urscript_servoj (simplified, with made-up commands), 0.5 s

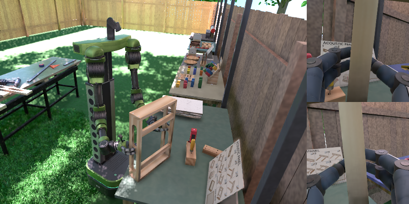R joints 39 3 87 104 -72 -17, 613 -435 1027, 94 -14 31, -15 -99 0, 13, tips 0 -15 144, 12 15 146, -12 15 146. L joints -31 11 77 130 -25 -50, 664 -116 1028, 94 -15 31, -16 -99 0, 13, tips 0 15 144, 12 -14 146, -12 -15 146. Torso joints 628. Base. Camera 1194 -1224 1867, -46 76 -46, 84 54 6
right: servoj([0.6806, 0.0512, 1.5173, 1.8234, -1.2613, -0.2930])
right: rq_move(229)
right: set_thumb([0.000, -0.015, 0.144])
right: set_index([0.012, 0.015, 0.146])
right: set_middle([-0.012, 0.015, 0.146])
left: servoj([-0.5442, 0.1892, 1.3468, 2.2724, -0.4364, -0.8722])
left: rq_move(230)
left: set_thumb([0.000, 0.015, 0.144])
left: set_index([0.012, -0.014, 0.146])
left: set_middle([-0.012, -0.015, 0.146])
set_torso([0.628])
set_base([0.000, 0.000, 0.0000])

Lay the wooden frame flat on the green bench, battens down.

right: servoj([0.6831, 0.0408, 1.6067, 1.7985, -1.2438, -0.2113])
right: rq_move(255)
right: set_thumb([0.000, 0.022, 0.119])
right: set_index([0.012, -0.014, 0.129])
right: set_middle([-0.012, -0.016, 0.128])
left: servoj([-0.5460, 0.1764, 1.4401, 2.1271, -0.3860, -0.7132])
left: rq_move(254)
left: set_thumb([0.000, -0.022, 0.118])
left: set_index([0.012, 0.017, 0.129])
left: set_middle([-0.012, 0.018, 0.128])
set_base([0.000, 0.000, 0.0004])
